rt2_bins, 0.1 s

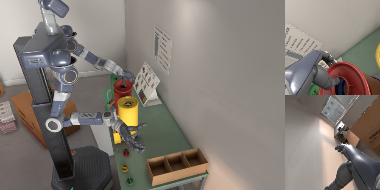R 422 -514 1070, 95 -32 -1, -32 -94 -6, 96, tips 16 -26 115, 21 120 115, 4 120 116, -12 121 113, -28 116 94. L 460 67 1011, 10 20 -97, -98 -13 -13, 39, tips 14 -20 124, 24 -73 125, 7 -74 125, -10 -43 56, -22 -42 51. Base. Camera 218 -1157 1779, 23 79 -57, 96 -26 2

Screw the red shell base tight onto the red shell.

0 128 128 128 128 128 128 0 128 128 128 128 128 128 128 128 128 128 128 128 128 128 128 128 129 127 124 127 128 191 128 128 128 128 128 128 128 128 128 128 128 128 128 128 128 128 128 128
